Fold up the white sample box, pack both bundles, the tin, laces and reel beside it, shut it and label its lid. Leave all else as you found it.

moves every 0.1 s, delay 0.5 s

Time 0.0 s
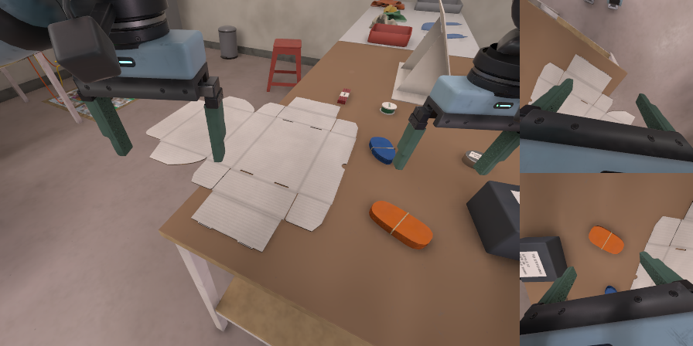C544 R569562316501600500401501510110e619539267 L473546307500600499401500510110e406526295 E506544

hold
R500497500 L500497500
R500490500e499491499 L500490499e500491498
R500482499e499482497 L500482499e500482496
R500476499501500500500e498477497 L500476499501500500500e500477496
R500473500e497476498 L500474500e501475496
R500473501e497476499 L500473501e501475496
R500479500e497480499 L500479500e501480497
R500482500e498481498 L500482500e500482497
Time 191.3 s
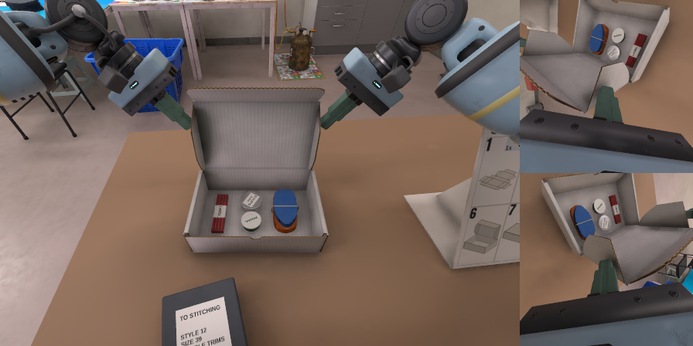C547 R532570348443582501418443510000e604552288 L466570348557582499418557492000e392534285 E500547

R498513475 L501513475e485502488
R498516474 L501516474
R499521474 L501520474
R499525475 L500525474
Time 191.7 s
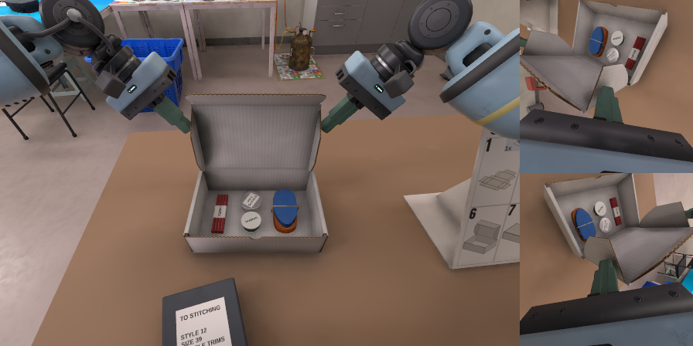C547 R532571343443582502418443509000e608554285 L466571344557582500418557492000e387535282 E500547

R499527476 L500526476
R499527478 L500527477
R500529481 L500529480
R500530484500500500500 L500530483
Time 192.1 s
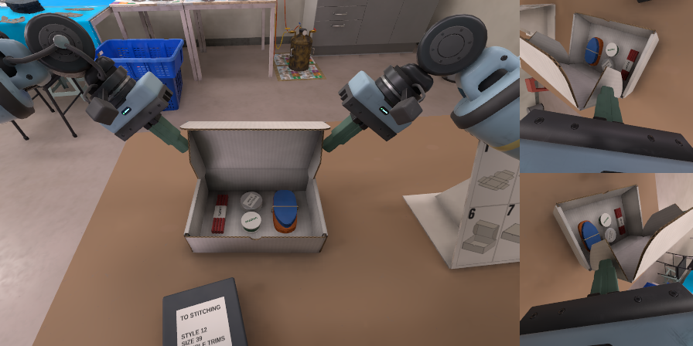C547 R532576333443582502419443509000e615558279 L466576333557582500418557492000e381537277 E500547

R500529487 L500528488e496509495
R500526491 L500525491e498507497
R500518495 L500517495e498504498
R499510498 L500510497
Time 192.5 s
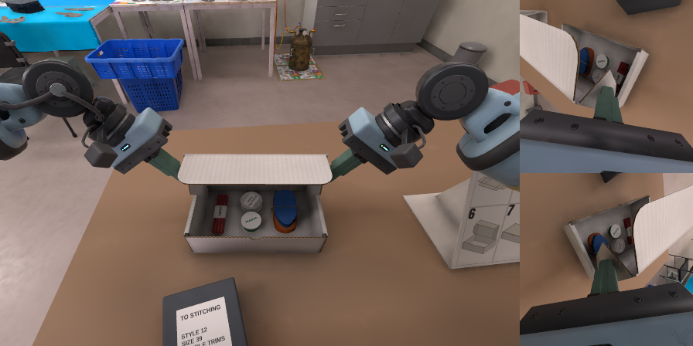C547 R532586323443582501419443509000e620564273 L465586323557582500418557492000e376541272 E500547

R500505499 L500505499
L500502500
R501490502 L499490503
R503478505 L496478506
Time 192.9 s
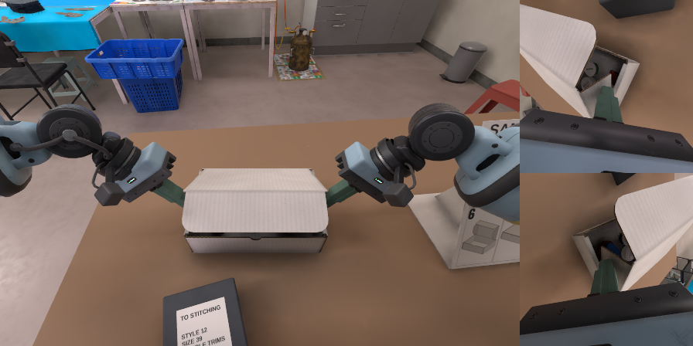C547 R532598317442582501419443509000e622568269 L465598318557582499418557492000e374545270 E500547

R512477506e505486501 L487477507
R523484506 L476484506
R536485507 L464485508
R541484507 L459485509
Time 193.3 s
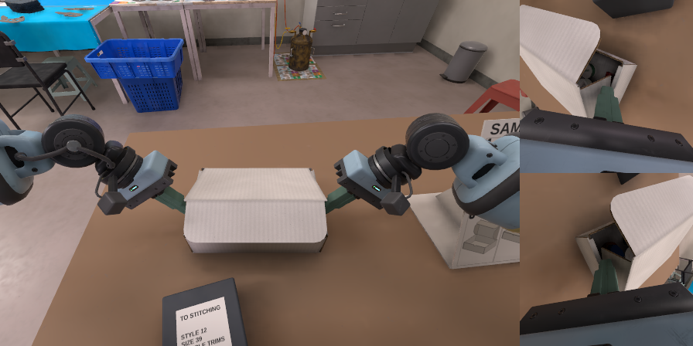C547 R532599317443582501419443509000e622568269 L465599317557582499418557492000e374544270 E500547

R528489505 L473490505
R510497502 L491497501
L499500501
hold
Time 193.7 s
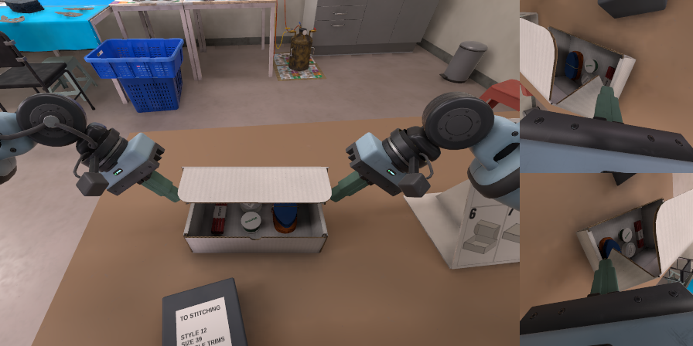C547 R542589320443582501419443510000e626563266 L455589321558582499418557492000e371542266 E500547

R500498500501498499540 L501501504500501499500
R499487499505489495540 L502506524499503494500e511503515
R498476499509480490540 L503511545499506489500
R498475500510478489540 L503513551499506488500
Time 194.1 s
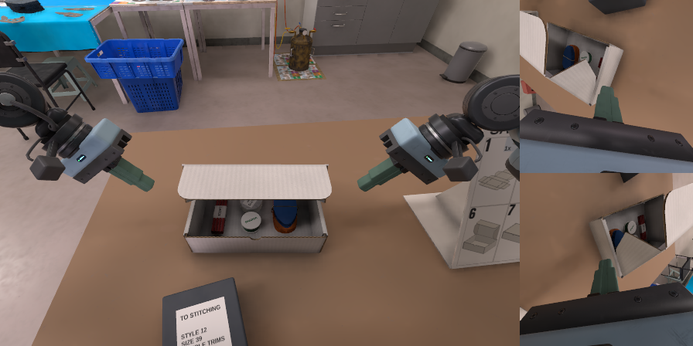C547 R549586321442582501419443510000e629561264 L448587322558582499419557492000e368542263 E500547

R499478499509480490537 L503513545498505490500
R499478498509482491500 L503510540499505491500
R499483499507485493500 L505508530500504492500
R498489500504490495500 L507507519500502495500
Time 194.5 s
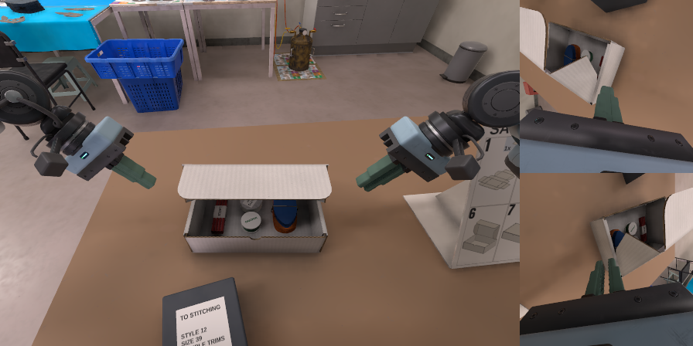C547 R549583321447585499415447497023e626558268 L449588330562578497422562494000e373544270 E500547

R498493500503493497500 L508506512500501497500
R498493499503493497500 L508504510500501498500
R498493499503493497500 L508505510499501498500
R498493500503493497500 L508505511500501498500e518509509
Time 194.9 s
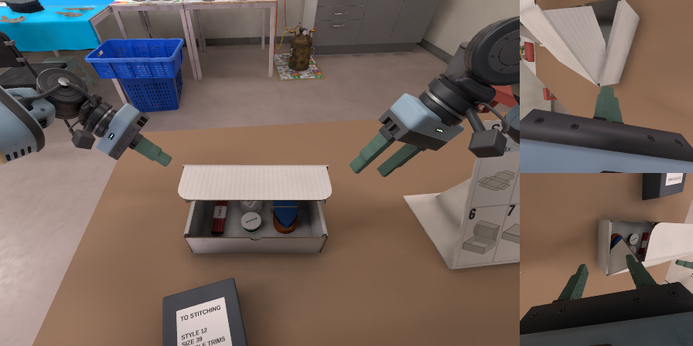C547 R548573321460592498414462466068e622553274 L450593348573567489432573499000e388551282 E500547

R498494500503493497500 L508505510500501497500e520517509
R499493500503494497500 L509504510500501497500e524523508
R494493500503491496500 L515508508499501498500e528525507
R480491499505481493500e482480516 L535516502499500499500e525523504
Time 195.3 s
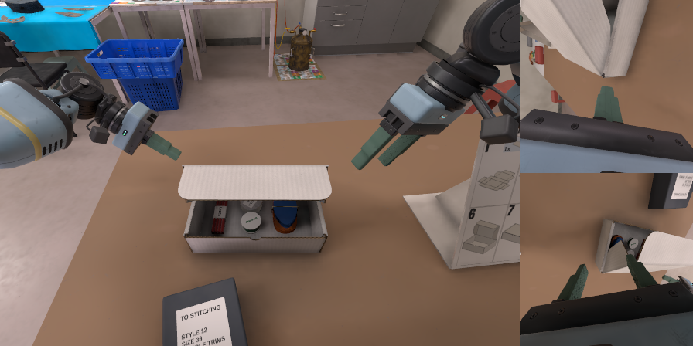C547 R547570321465594498417468454068e619551277 L453595354576564487436577500000e395554287 E500547

R464490499507473491500e473466521 L554521497500500499500
R450494500507470490500e460469526 L562520493
R442501500505469491500e448474528 L555518492
R439503501504469491500e442478525 L531510496
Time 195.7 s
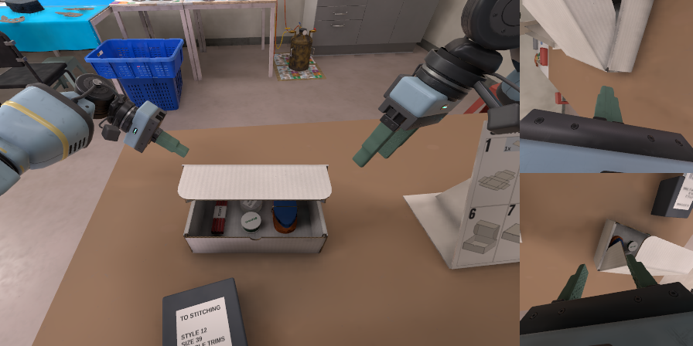C547 R547566321470595499421474444068e617548280 L457597358578560486439579501000e406562290 E500547

R439503501504469491500e438477520 L509503499
R439503500504469491500e436476514 Le500500500
R447503500504473493500e443483508
R470501500503485496500
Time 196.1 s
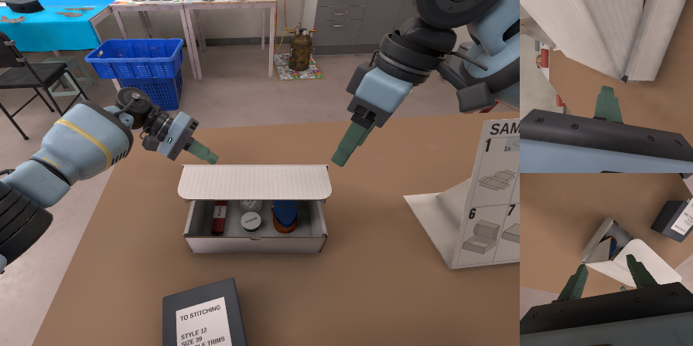C547 R526564321485599498453491412068e600535290 L482606356579560485440580501000e415570291 E500547

R491500500
hold
hold
hold
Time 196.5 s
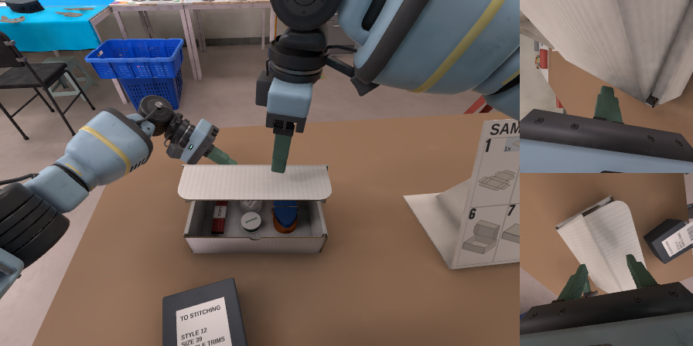C547 R504565321498600499491498400068e573526297 L485607356579559485440580501000e416570291 E500547

R493508501 L499500495
R487516501 L499499490
R487520499 L499500492
R492520497
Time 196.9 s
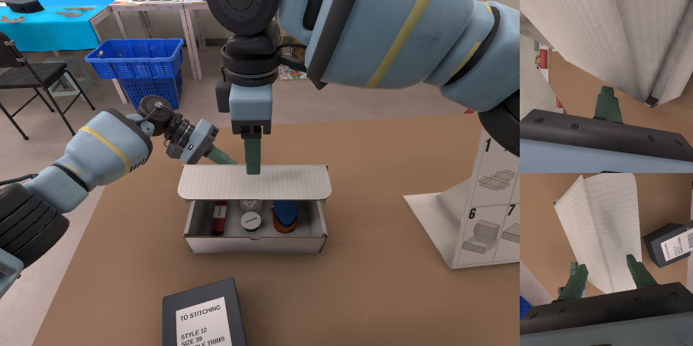C547 R499565321500600500499500400068e570526297 L485607356579560485440580501000e416570291 E500547

R497520495 L501500500
R499520494
R500520496501500500500
R500521499503500500500
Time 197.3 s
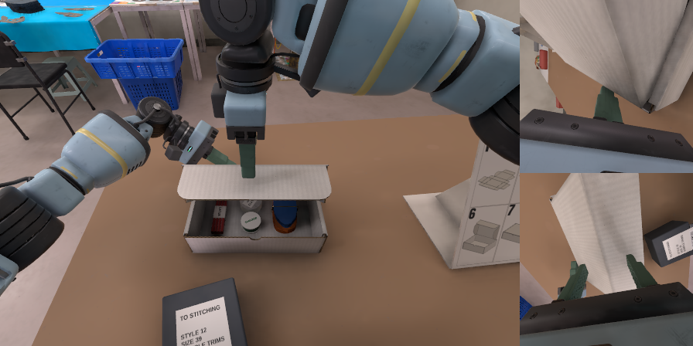C547 R495570321500600500499500400068e567529298 L484607353579560485440580501000e412572290 E500547

R500521503505500500500e505506500
R500520506507500500500
R500517508510501500500
R500515509511501500500
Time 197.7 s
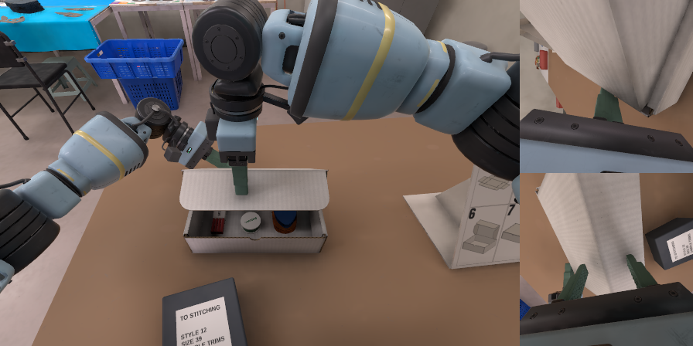C547 R494579319500600501499501400068e568534299 L484607353579560485440580501000e413572290 E500547

R500509508508500500500
R500504505
hold
hold
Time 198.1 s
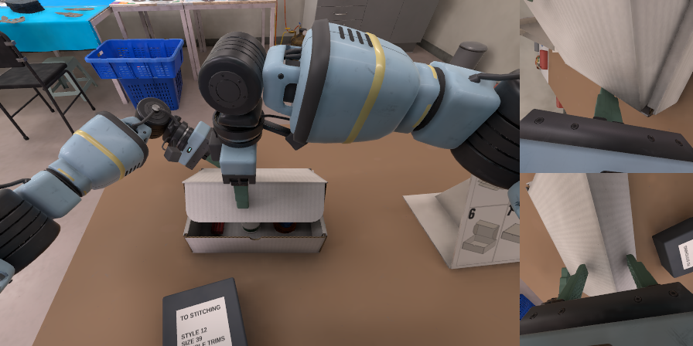C547 R494587320500599510498510401068e569536299 L484607353579560485440580501000e413572290 E500547

R500509500503500500500
R499516497505500500500
R499519496505501500500
R500517496505501500500
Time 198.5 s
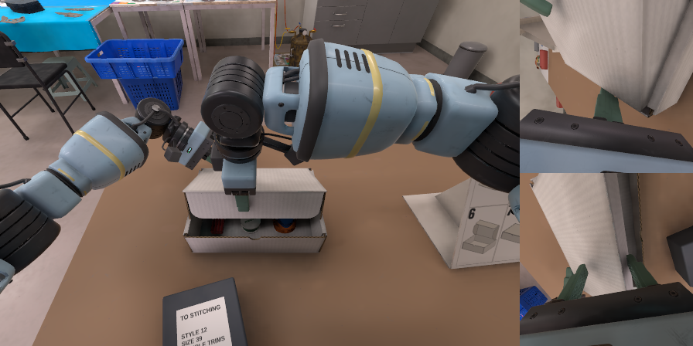C547 R494590322500599516499516401068e570537299 L484607353579560485440580501000e413572290 E500547

R500518497504500500500
R500518497
R500512497495500500500
R500504497490500500500 L499500500
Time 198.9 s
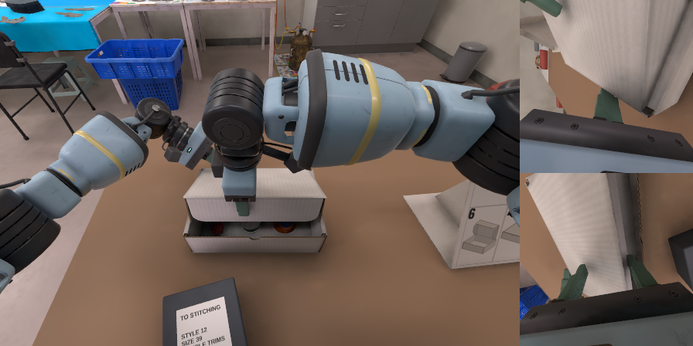C547 R494594320500598520499520402068e570539299 L484607353579560486440580501000e413572290 E500547

R500499497487500500500e499501500 L493498504
R500499497486500500500 L486494509
R500500497486500501500 L478490511500499502500
R500502496486500501500 L470485509501499505500
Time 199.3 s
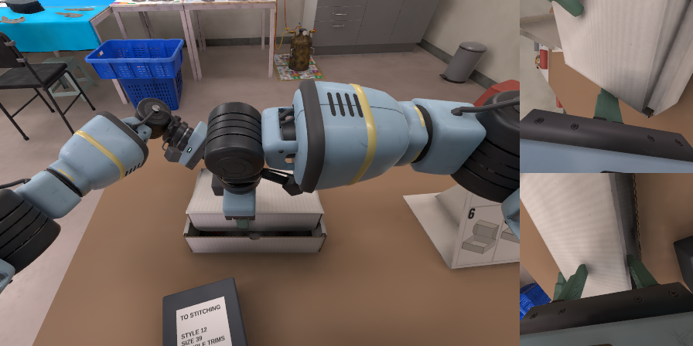C547 R493600318500597524499524403069e570542299 L484607354579560486440580501000e413572290 E500547

R500504496486500500500 L457478504503497509500
R500505497486500500500 L448471498505495514500
R500509498487500500500 L444468492505495517500
R500511498489501500500 L446470485504496518500
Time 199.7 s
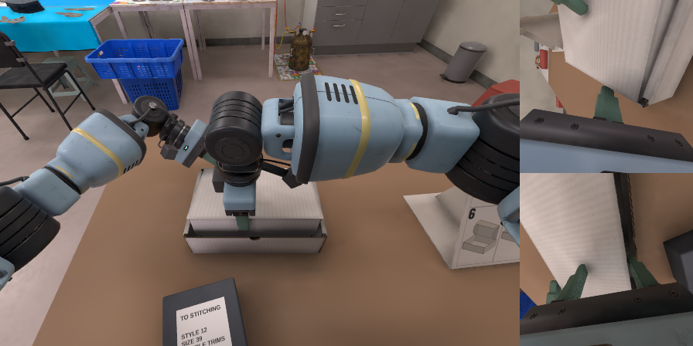C547 R494599317500600508499508400069e570543299 L480605356579560485440580501000e413569291 E500547

R500510499492501500500 L455477472503497519500
R500508499496500500500 L465484457503498520500
R500506499 L475491446502499520500
L482498439500500521500
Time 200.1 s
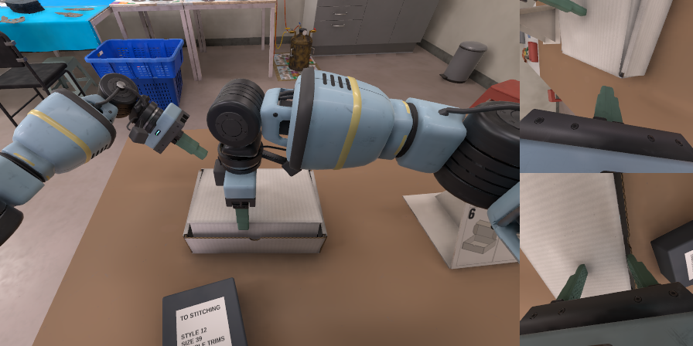C547 R494599316500600491499491400068e567546299 L461595356569572493427569501000e397560287 E500547

L486501437499500521500
L487500437499500521500e480487478
L487501436499500520500e484487481
L487501439499500519500e489490485
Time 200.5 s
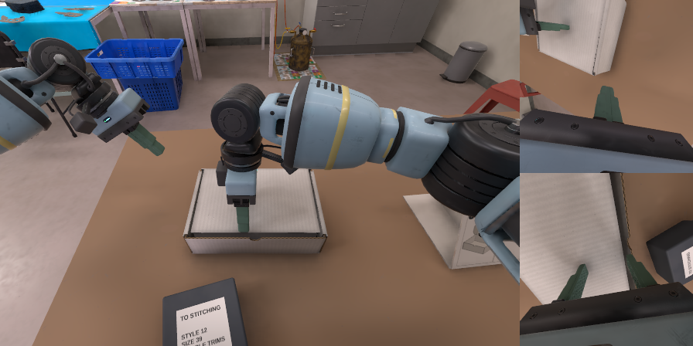C547 R494603316500599484499484401068e566548299 L443586342545589500411545501000e379553275 E500547

L491501460498500513500
L497500485
hold
L501500501499501500500
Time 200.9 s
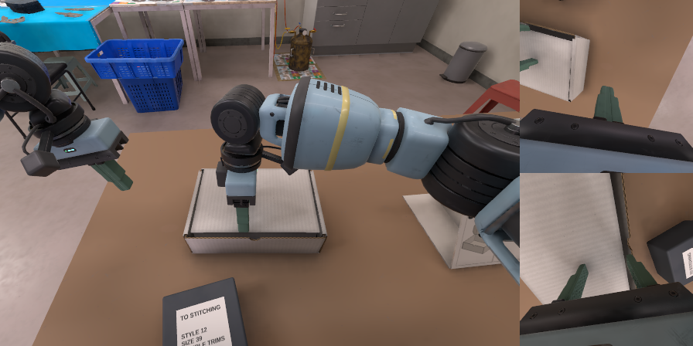C547 R493602316500599484499484401067e566548299 L435585311512599501401512500000e370547265 E500547

R500502499
R500488499
R502470500499500500500e502482501
R513460505506499501500e516473500
